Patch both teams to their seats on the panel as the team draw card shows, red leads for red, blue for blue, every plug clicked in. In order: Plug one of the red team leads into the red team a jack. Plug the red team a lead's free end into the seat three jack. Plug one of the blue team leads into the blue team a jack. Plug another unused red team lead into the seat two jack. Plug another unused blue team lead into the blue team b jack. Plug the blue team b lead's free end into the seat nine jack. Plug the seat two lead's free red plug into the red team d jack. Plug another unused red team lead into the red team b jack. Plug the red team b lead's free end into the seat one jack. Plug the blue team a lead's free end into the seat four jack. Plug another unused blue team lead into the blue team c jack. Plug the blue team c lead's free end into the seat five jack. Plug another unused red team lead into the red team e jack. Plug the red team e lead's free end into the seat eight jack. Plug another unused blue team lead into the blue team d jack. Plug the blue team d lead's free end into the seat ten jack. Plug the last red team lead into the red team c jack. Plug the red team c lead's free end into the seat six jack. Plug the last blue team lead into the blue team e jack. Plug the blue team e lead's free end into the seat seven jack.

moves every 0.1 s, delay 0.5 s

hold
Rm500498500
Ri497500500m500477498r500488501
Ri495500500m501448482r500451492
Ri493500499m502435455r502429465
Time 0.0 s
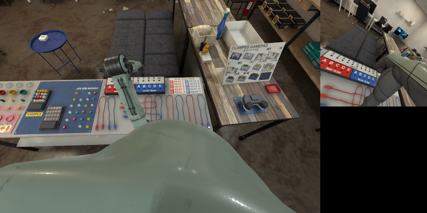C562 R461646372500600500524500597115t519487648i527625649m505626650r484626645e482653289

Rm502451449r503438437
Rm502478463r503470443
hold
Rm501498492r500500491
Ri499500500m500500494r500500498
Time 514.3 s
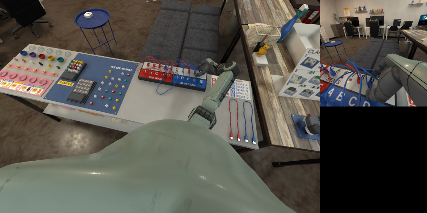C562 R565674413443581514524500597028t519524648i519589650m508552588r487549580e544634305

Rm500501505
R497504500499500499500t500501500i500499500
R497502501498500495500t500504500i500496500m500500503
R496500501497500490500m500500502
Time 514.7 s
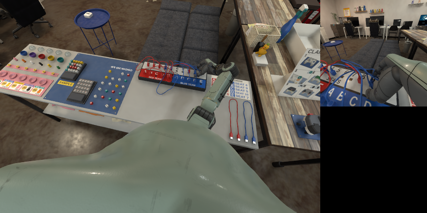C562 R564675413443581514524499597028t519524648i519589650m508552587r487549580e543635305

R495500501497500487500t500504500i500496500
R493501501497499488500t500503500i500496500
R495502501498499493500t500503500i500496500
R497503500499500497500t500503500i501496500
Rt500503500i501495500
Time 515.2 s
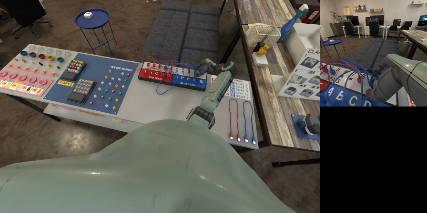C562 R565674413446583514524500597027t519524648i519588650m508552588r487549580e542635305

Rt500503500
Rt500503500i500496500
Rt500503500i500496500
Rt500504500i500496500
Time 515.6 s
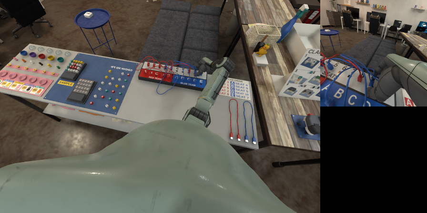C562 R564675413460591510524500597021t520529648i520584650m508552588r487549580e539637305

R499501500t500504500i501495500
Rt500504500i501495500
Rt500504500i501495500
Rt500504500i500495500
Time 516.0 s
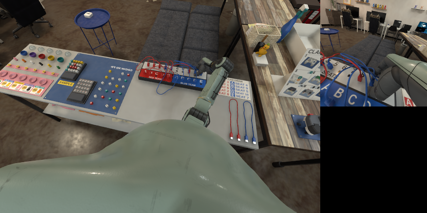C562 R564675413461591510524500597016t520532648i521580650m508552588r487549580e538637305

Rt500504500i500495500
Rt500504500i500495500
Rt500504500i501494500
Rt500505500i500499500
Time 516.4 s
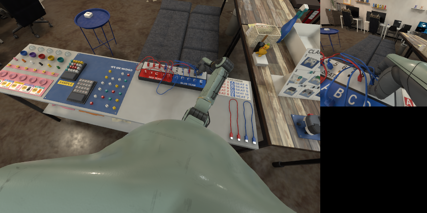C562 R564675413461591510524500597009t520536649i521575650m508552588r487549580e538637305

Rt501510497i502489496r500500499
Rt502524492i504475490m500500497r500500496
Rt504536484i507463482m500500496
Rt504538483i508462481r500500496
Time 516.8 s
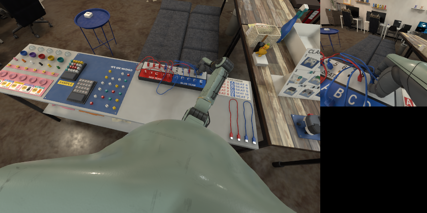C562 R564675413461591510524500597003t520540649i521570651m508552588r487549580e538637305

Rm500500496r500500497
Rm500500496r500500497
Rr500500497
Rm500500496r500501497
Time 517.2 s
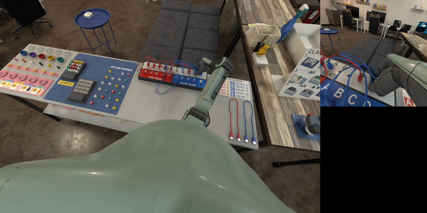C562 R564675413461591510524500597000t520542649i522568650m508552588r487549579e538637305

hold
Rm500500497r500501497
Rm500500497r500501497
hold
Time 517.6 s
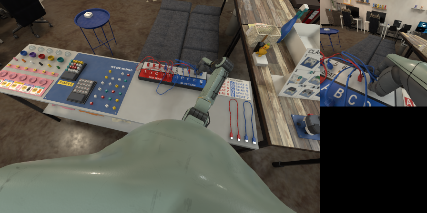C562 R564675413460591510524500597000t520542649i522567650m508553582r487549574e538637305

Rt505541480i508459477m500501497r500501498
Rt506543478i509457475r500501499
Rt506544478
hold
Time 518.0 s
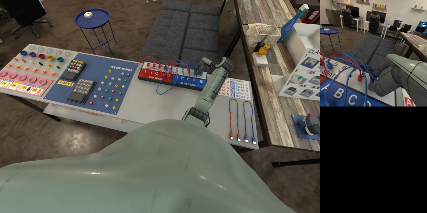C562 R564675413460591510524500597000t520542649i522567650m508553579r487550571e538637305

R500502500
R500503500
R499504500
hold
R500505500
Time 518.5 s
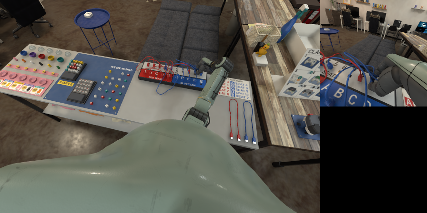C562 R564675413460591510524500597000t520543648i522567650m508555576r487551568e538637305

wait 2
R499507500
R499509500
R500510502496499501500
R500511503493499502500
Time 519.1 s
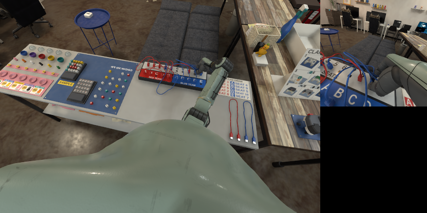C562 R564675413460591510524499597000t520543649i522567650m508555576r487551568e538637305

R500512501498500503500
R500513498505500503500
R499513497508500499500
R497513497506500494500
R496513499499500494500
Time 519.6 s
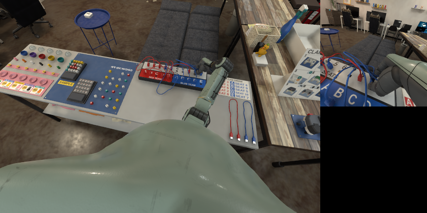C562 R564675414460591509524501597000t520542649i522567650m508554575r487551568e539636307

R497513502493500496500
R498513502494500500500
R499513501497500504500
R500513500
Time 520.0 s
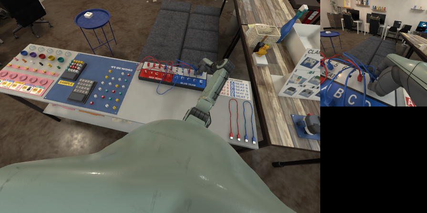C562 R564676414458590513524496597000t521542649i522567650m508554575r487551568e539638305

R499513500499500501500
R499509500
R499506500
R499503500
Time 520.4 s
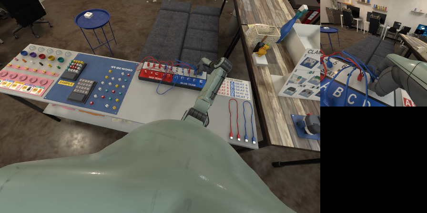C562 R564675414463592511524498597000t521543648i522567650m508555575r487551568e538638306

R499501500
R499500500
hold
Ri509456474
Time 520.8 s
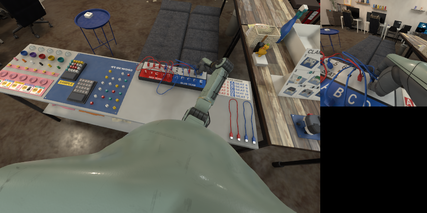C562 R564675414461591511524499597000t521543648i522567650m508554575r487551568e539637306

hold
hold
R499499500
R499498500
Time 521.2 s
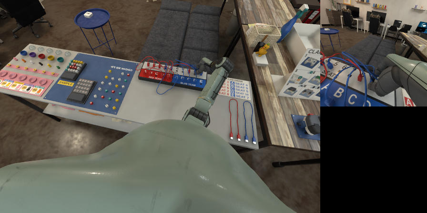C562 R564675413460591510524500597000t520543648i522567651m508554575r487551568e538637305

R499496500
R499495500
R500494500
R500493500
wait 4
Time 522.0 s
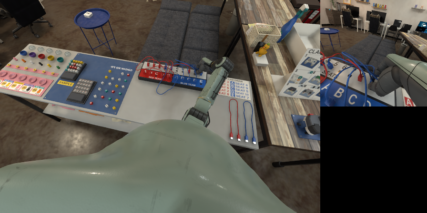C562 R564675412460591509524500597000t519543648i522567651m508554575r487551568e538637304

hold
R500492501
hold
R501492502499500500500
R502492503498500501500
R501492502500500502500
R501492500504500502500
R501492499505500500500
R500492498504500497500
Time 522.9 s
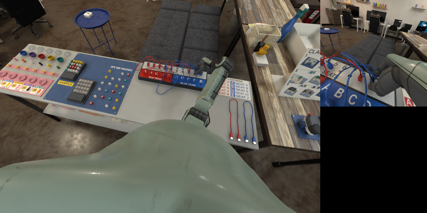C562 R564675412460591509524501597000t519543648i522567651m508554575r487551568e538637305

R500492500501499498500
R500492501498499500500
hold
hold
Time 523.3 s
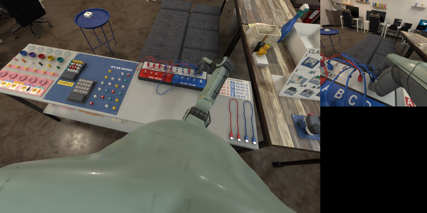C562 R564675412458590510524500597000t519542649i522567650m508554575r487551568e538637305

hold
hold
hold
R501496500
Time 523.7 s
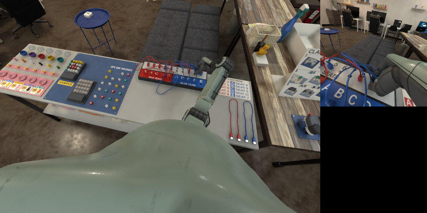C562 R563675412460591509524500597000t519542649i522567650m508554575r487551568e538637304

R500500500
R500503500
R500506500
R500509500
R500512500
R500513500
R500514500
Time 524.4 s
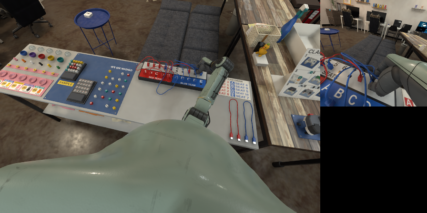C562 R564675413460591510524500597000t519542649i522567650m508554575r487551568e538637305

hold
hold
R499513500
hold
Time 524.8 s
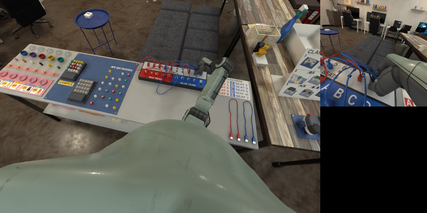C562 R564675414460591511523499597000t521542649i522567650m508554575r487551568e539637306

hold
R499510500t504541480i508460478m500499502
R499506500t502523491i504479490m500500502r500498505
R499503500t500501498i500502498m500497509r500499506
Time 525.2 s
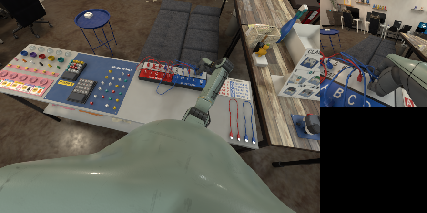C562 R564675414460591511523499597000t521542649i522567650m508554575r487551568e539637306

R499500500t499493500i498511500m500499512r500497509
R499498500t498493500i497512500m500499513r500498508
R500496500t499494500i497512501m500499508r500499506
R501494499t499497500i498507500m499501507
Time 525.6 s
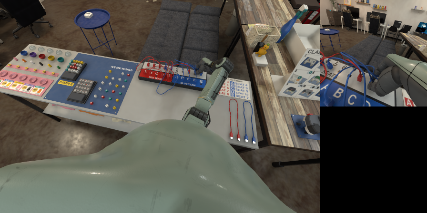C562 R564675413460591510523499597000t521542649i523567650m508554576r487551569e539637306

R503489499t499500500m499502505
R506481498t500501500m499502503
R508473497i500498500m500500499
R510467497i500496500m500499497
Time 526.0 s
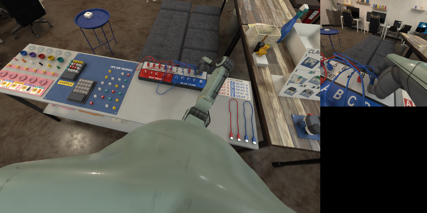C562 R564674413460591510524499597010t520535649i521577650m508552588r487548578e538637305

R512463497
R512463497i500497500m500500498
R511464498
R508470498
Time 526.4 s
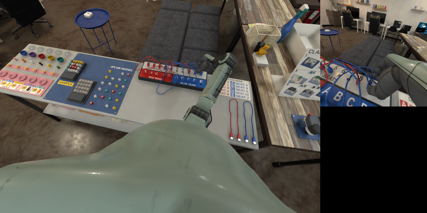C562 R566667413460591510524500597014t519534648i520582650m507553593r487548580e540635306

R505476498
R503486499
hold
hold
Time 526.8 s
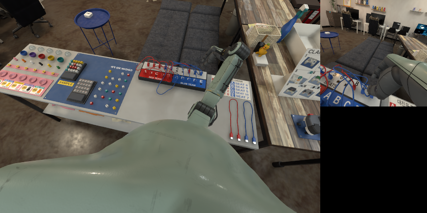C562 R571651411460591510524500597012t519535648i520578650m508552590r487548580e544631309

hold
hold
R499496500e499496500
R500488500e499488500
